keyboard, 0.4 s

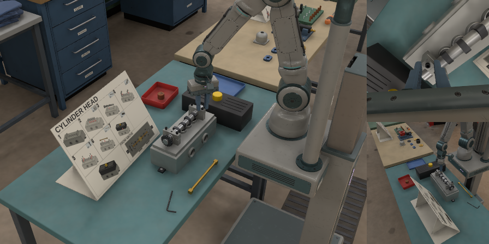R 73 988 1366, 0 100 0, -94 0 -33, 22. Camera 1144, 0 61 79, 100 0 0

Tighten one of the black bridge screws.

> r2 q51
